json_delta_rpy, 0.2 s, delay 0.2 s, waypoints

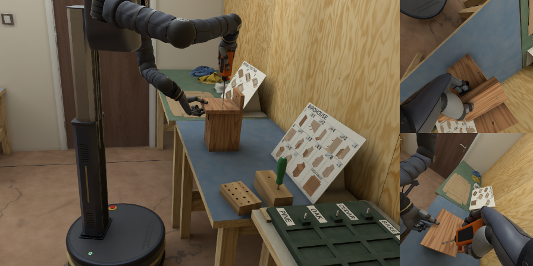R 506 -20 408, 3 2 -100, -10 99 1, 33, tips -3 21 122, 22 65 124, 7 72 125, -13 77 122, -28 88 110. L 440 26 207, 97 25 -1, 1 1 100, 12, tips 16 -32 124, 26 -58 125, 6 -59 126, -10 -43 56, -22 -42 51. Base. Camera 468 -1525 723, -3 92 -39, 100 5 6

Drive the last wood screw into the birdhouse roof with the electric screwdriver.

{"right": {"position": {"x": -0.2, "y": -0.5, "z": -4.5}, "rotation": {"roll": 0.0, "pitch": -0.1, "yaw": 0.0}, "grip": 0.20, "thumb": {"thumb_x": 9.4, "thumb_y": 35.1, "thumb_z": -9.5}, "index": {"index_x": -0.7, "index_y": -12.5, "index_z": -4.4}, "middle": {"middle_x": -1.7, "middle_y": -11.5, "middle_z": -3.5}, "ring": {"ring_x": 0.4, "ring_y": -6.2, "ring_z": -1.3}, "little": {"little_x": -0.1, "little_y": 1.0, "little_z": 0.0}}, "left": {"position": {"x": -0.1, "y": 0.3, "z": 0.6}, "rotation": {"roll": 0.8, "pitch": -0.5, "yaw": 0.0}, "grip": 0.00, "thumb": {"thumb_x": 1.4, "thumb_y": -33.4, "thumb_z": -15.2}, "index": {"index_x": -7.0, "index_y": 22.0, "index_z": -10.2}, "middle": {"middle_x": -0.5, "middle_y": 11.8, "middle_z": -5.6}, "ring": {"ring_x": -0.1, "ring_y": -0.2, "ring_z": -0.2}, "little": {"little_x": 0.3, "little_y": 0.0, "little_z": 0.0}}, "base": {"forward": 0.1, "left": 0.0, "turn_left": 0.0}}
